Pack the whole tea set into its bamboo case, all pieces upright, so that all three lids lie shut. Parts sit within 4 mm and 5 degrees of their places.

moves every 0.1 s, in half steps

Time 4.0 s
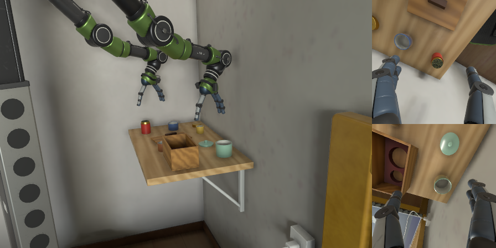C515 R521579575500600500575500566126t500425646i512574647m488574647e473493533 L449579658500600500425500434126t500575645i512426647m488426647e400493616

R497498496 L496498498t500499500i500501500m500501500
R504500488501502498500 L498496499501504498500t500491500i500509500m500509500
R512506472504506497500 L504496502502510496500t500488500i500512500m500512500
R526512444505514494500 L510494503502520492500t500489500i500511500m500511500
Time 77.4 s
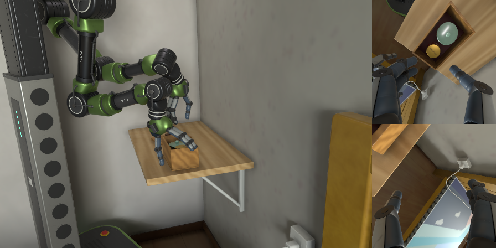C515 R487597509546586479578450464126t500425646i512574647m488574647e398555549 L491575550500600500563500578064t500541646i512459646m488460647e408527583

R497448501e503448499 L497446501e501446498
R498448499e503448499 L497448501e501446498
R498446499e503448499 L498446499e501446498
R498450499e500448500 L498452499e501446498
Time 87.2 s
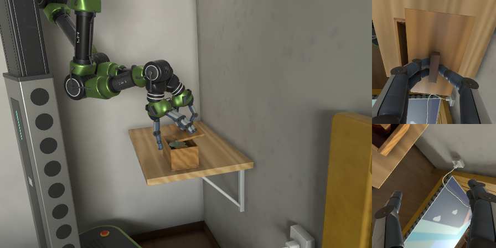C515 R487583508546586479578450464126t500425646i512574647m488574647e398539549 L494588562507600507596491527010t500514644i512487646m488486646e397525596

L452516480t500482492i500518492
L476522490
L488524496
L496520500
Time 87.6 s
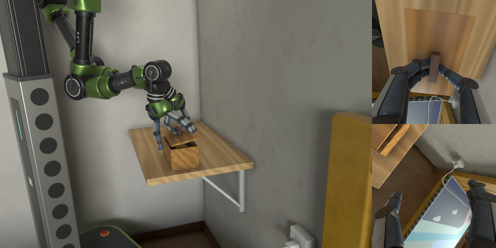C515 R488583508546586479578450464126t500425646i512574647m488574647e398539549 L488591560509599509596489527010t500514645i512487646m488486646e393528595

L497514501
L498506499501500498500
L498502499
L501500494498500499500
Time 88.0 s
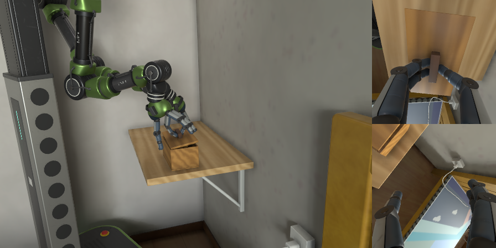C515 R488583509546586479578450464126t500425646i512574647m488574647e398539549 L488594560509599510596489527010t500514645i512487646m488486646e393527595

L502500492496500498500
L501502494494500499500
L498502499492500498500
L495502502490500497500
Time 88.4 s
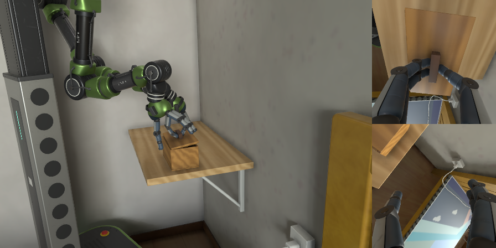C515 R488583509546586479578450464126t500425646i512574647m488574647e398539549 L488594559509599507596489527010t500514645i512487646m488486646e393527595

L493502501
L487502498495502497500
L486500497497502501500
L486500497498500504500
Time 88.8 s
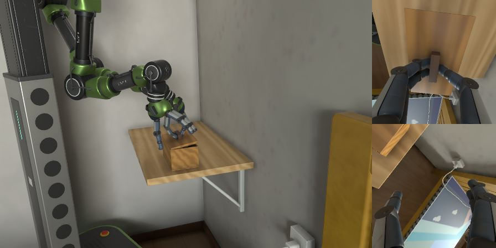C515 R488583509546586479578450464126t500425646i512574647m488574647e398539549 L487595559511599503596489527010t500514645i512487646m488487646e391529597

L490500497498500508500
L494504499496500512500
L497506501495500513500
L499508502496500512500
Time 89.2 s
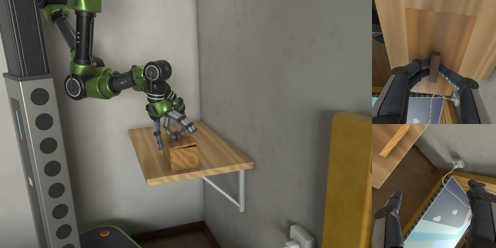C515 R488583509546586479578450464126t500425646i512574647m488574647e398539549 L487596558505600501596495527010t500514645i512487646m488487646e393528597

L499510502497500510500t500486494i500513494m500512495
L497508501t500495498i500504498m500504498
L497506501500500504500t500501500i500499500m500499500
L496502500t500501500i500497500m500497500
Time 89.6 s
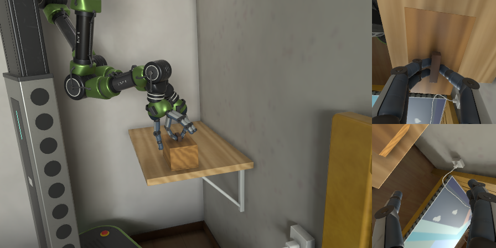C515 R488583509546586479578450464126t500425646i512574647m488574647e398539549 L487597559501600500596499527012t500516645i512487646m488487646e396526596

Lt500502500i500496500m500496500
Lt500503500i500495500m500495500
Lt500506500i500493501m500494501
Lt500507500
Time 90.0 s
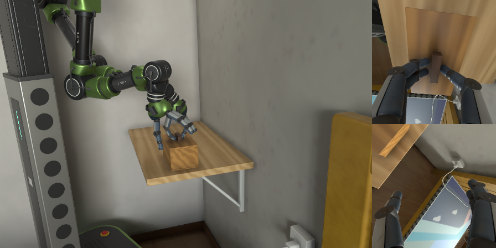C515 R487583508546586479578450464126t500425646i512574647m488574647e398539549 L487597558500600500596500528021t500520645i512482646m488482646e396526596

Lt500504500i500496500
Lt500501500i500497500m500498500
Li500497500
Li500499500m500498500
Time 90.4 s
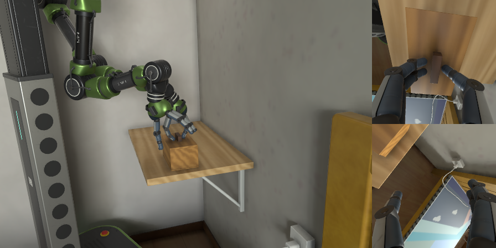C515 R487583508546586479578450464126t500425646i512574647m488574647e398539549 L487597559500600500596500528028t500524645i512478646m488479646e396526596

L497490501
L497476501
L495456502
L492438503
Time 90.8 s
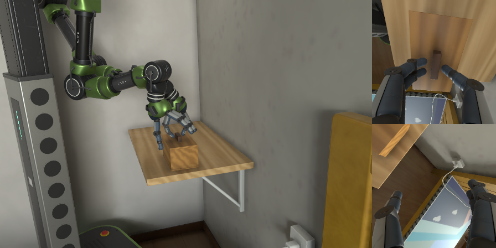C515 R488583508546586479578450464126t500425646i512574647m488574647e398539549 L486593559500600500596500528029t500524645i512478646m488478647e395527596

L477426511t500509500i500491500m500491500
L452418520t500517500i500483500m500483500
L428422531t500517500i500483500m500483500
L416428536
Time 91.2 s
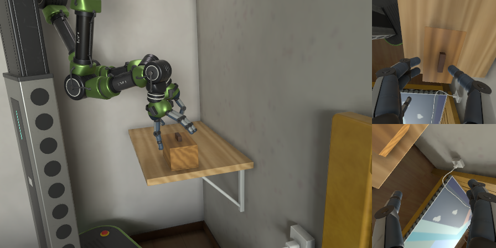C515 R488583508546586480578450464126t500425646i512574647m488574647e398539549 L479579562501600500596499528058t500539645i512463647m488463647e388531600

L422444534
L439460527
L460476518
hold
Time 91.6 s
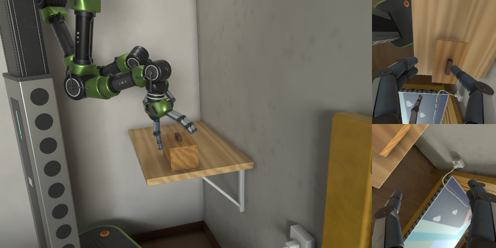C515 R487583509546586480578450464126t500425646i512574647m488574647e398539549 L469573567501600500596499528064t500541645i512460647m488460647e379536605

L492494503
hold
hold
hold
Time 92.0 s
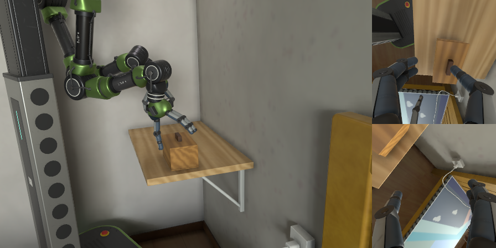C515 R488583508546586479578450464126t500425646i512574647m488574647e398539549 L469572567500600500596500528064t500541645i512460647m488460647e379536605

hold
L497500501
hold
hold
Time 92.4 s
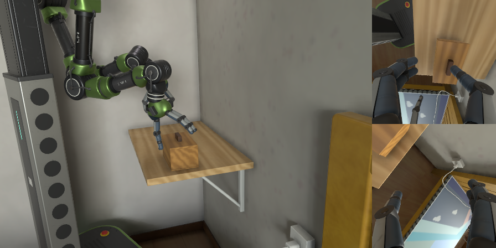C515 R487583508546586480578450464126t500425646i512574647m488574647e398539549 L469573567500600500596500528064t500541645i512460647m488460647e379536605

hold
hold
hold
hold
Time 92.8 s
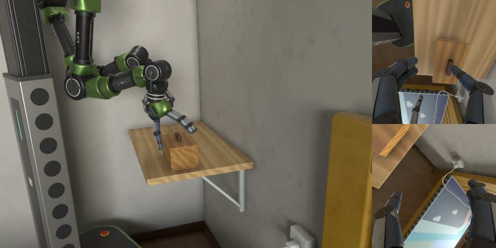C515 R488583508546586480578450464126t500425646i512574647m488574647e398539549 L469573567500600500596500528064t500541645i512460647m488460647e379536605

done
